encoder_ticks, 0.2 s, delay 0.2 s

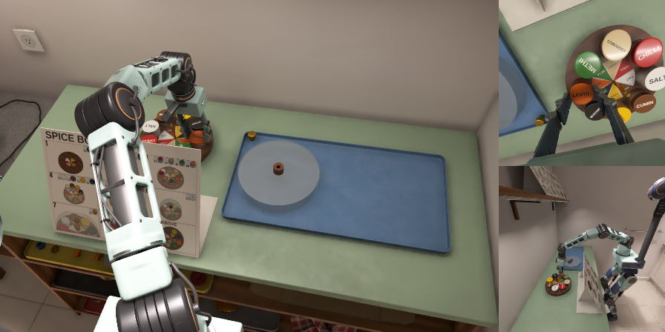R joints -33 64 -32 64 33 55 3, 667 179 72, 10 -1 -100, 5 100 -1, 51. Torso joints 397. Base. Camera -153 -221 1043, 59 18 -79, 22 -97 -6
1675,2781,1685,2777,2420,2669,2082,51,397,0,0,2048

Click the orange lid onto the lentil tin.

1681,2800,1691,2766,2422,2661,2083,41,396,0,0,2048
